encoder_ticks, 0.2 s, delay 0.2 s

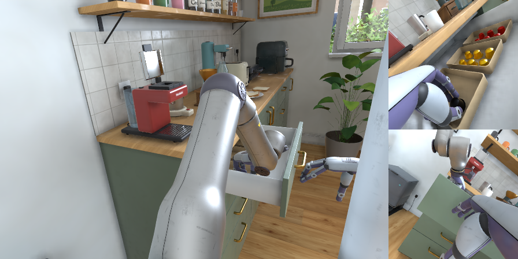R joints 39 33 108 63 53 -144, 412 -316 39, 23 34 -91, 56 72 41, 106, tips 16 -12 136, 28 115 137, 5 116 138, -18 116 134. L joints -37 62 105 -100 49 143, 560 -101 29, 13 -1 -99, -94 -32 -12, 19, tips 17 -34 137, 24 -69 138, 6 -69 138, -11 -29 79. Camera -178 201 550, 92 -14 -37, -17 -98 -7
2491,2425,3282,2770,2649,406,106,16,-12,136,28,115,137,5,116,138,-18,116,134,1623,2756,3237,913,2603,3671,19,17,-34,137,24,-69,138,6,-69,138,-11,-29,79

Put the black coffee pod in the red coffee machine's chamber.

2491,2425,3282,2770,2649,406,106,16,-12,136,28,115,137,6,116,138,-18,116,134,1621,2743,3239,926,2602,3655,2,18,-45,134,24,-63,136,5,-64,136,-11,-28,71
